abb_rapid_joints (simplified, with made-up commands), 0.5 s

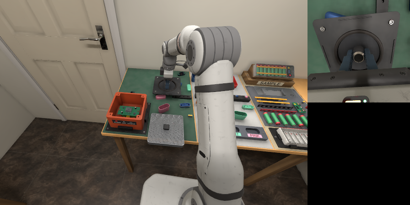R joints -17 35 86 0 58 -75, 634 169 40, 0 0 -100, -100 -3 0, 27. Torso joints 352. Base. Head 8 48. Camera 2 161 579, 66 9 -74, 14 -99 0
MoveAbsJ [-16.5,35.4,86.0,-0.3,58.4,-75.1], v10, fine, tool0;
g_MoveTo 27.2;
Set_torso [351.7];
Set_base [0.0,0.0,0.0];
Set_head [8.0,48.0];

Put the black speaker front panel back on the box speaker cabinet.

MoveAbsJ [-17.5,29.9,80.9,-0.3,69.0,-74.2], v200, fine, tool0;
g_MoveTo 0.0;
